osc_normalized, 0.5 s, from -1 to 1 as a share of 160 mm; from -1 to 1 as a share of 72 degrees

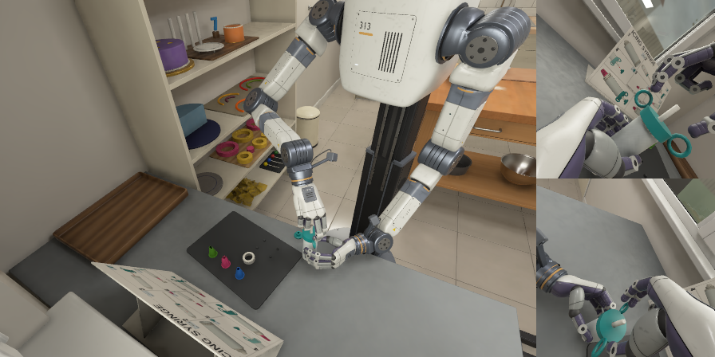R 436 66 174, 1 -4 -100, 40 92 -3, 61, tips 15 8 124, 24 85 125, 6 85 125, -10 41 66, -21 39 60. L 438 64 80, 47 -88 0, -88 -47 -3, 36, tips 15 -20 124, 22 -71 125, 4 -71 125, -12 -72 121, -27 -68 109. Camera 840 399 787, -47 -61 -64, -76 65 -6

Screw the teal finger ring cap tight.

[-0.001, -0.003, 0.003, -0.008, 0.014, 0.738, -0.29, 0.000, 0.000, 0.000, 0.000, 0.000, 0.000, 0.000, 0.000, 0.000, 0.000, 0.000, 0.000, 0.000, 0.000, 0.000, 0.000, 0.000, 0.000, 0.000, 0.000, 0.000, 0.55, 0.000, 0.000, 0.000, 0.000, 0.000, 0.000, 0.000, 0.000, 0.000, 0.000, 0.000, 0.000, 0.000, 0.000, 0.000]
